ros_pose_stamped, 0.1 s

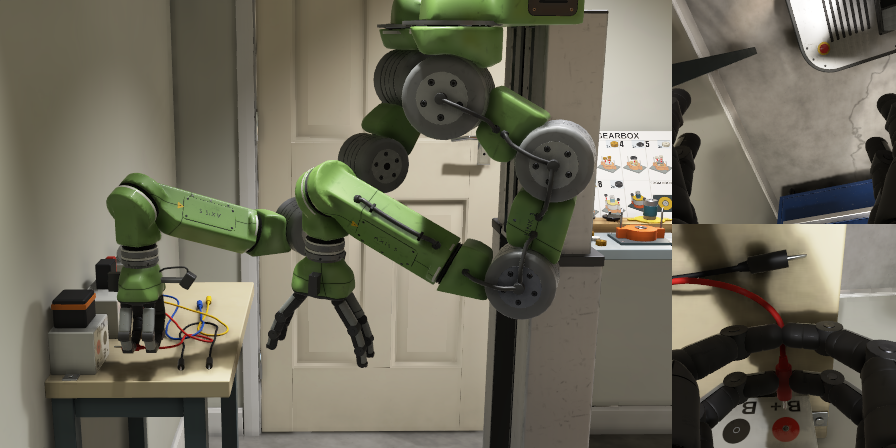R 549 21 35, 0 0 -100, 3 100 0, 0, tips 18 -7 132, 18 6 132, -18 11 131, -18 -12 131. L 257 114 76, 4 -9 -100, -93 35 -7, 126, tips 18 74 147, 18 -74 147, -18 -74 147, -18 74 147. Base. Camera 282 1348 550, -4 -97 -22, -100 4 1
right_pose: {position: {x: 0.5489, y: 0.0207, z: 0.0351}, orientation: {x: -0.017, y: -1.000, z: -0.002, w: 0.001}}
right_gripper: {position: 0.0000}
right_thumb: {thumb_x: 0.0181, thumb_y: -0.0070, thumb_z: 0.1315}
right_index: {index_x: 0.0184, index_y: 0.0056, index_z: 0.1321}
right_middle: {middle_x: -0.0184, middle_y: 0.0107, middle_z: 0.1308}
right_ring: {ring_x: -0.0184, ring_y: -0.0117, ring_z: 0.1306}
left_pose: {position: {x: 0.2567, y: 0.1136, z: 0.0760}, orientation: {x: 0.568, y: -0.822, z: 0.048, w: 0.010}}
left_gripper: {position: 0.1261}
left_thumb: {thumb_x: 0.0184, thumb_y: 0.0740, thumb_z: 0.1466}
left_index: {index_x: 0.0184, index_y: -0.0741, index_z: 0.1465}
left_middle: {middle_x: -0.0184, middle_y: -0.0741, middle_z: 0.1465}
left_ring: {ring_x: -0.0184, ring_y: 0.0741, ring_z: 0.1465}
base: {forward: 0.0000, left: 0.0000, turn_left: 0.000}

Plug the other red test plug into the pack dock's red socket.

right_pose: {position: {x: 0.5599, y: 0.0201, z: 0.0334}, orientation: {x: -0.017, y: -1.000, z: -0.002, w: 0.001}}
right_thumb: {thumb_x: 0.0181, thumb_y: 0.0160, thumb_z: 0.1105}
right_index: {index_x: 0.0184, index_y: -0.0274, index_z: 0.0992}
right_middle: {middle_x: -0.0184, middle_y: -0.0213, middle_z: 0.1018}
right_ring: {ring_x: -0.0184, ring_y: 0.0203, ring_z: 0.1026}
left_pose: {position: {x: 0.2565, y: 0.1135, z: 0.0760}, orientation: {x: 0.568, y: -0.822, z: 0.047, w: 0.010}}
